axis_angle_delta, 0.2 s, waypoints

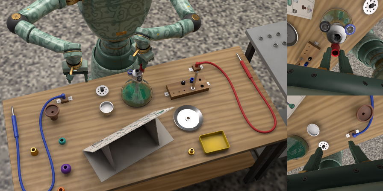R 464 -301 254, 1 0 -100, -22 -98 0, 68. L 451 24 238, 0 1 -100, -92 -40 -1, 20. Base. Camera 1534 -367 1719, -51 19 -84, 31 95 3

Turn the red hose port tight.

right position: 0.0 0.0 0.0; rotation: 0.58 -0.67 -0.46 0.1
left position: 0.0 -0.1 -0.1; rotation: 0.00 0.00 -1.00 20.5; gripper: 1.4
base: 0.0 0.0 0.0
